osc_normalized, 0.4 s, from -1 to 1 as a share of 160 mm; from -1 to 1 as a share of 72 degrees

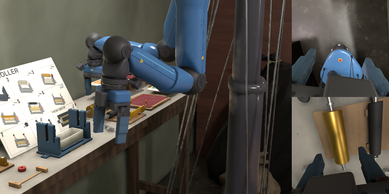R 485 -291 96, -1 1 -100, -93 36 1, 69. L 277 457 196, 10 10 -99, 71 -70 0, 94. Camera 38 1598 624, 12 -96 -27, -99 -12 0

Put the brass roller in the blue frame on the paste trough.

[-0.014, -0.084, -0.083, 0.000, 0.000, 0.000, -0.47, 0.000, 0.000, 0.000, 0.000, 0.000, 0.000, -1.00]
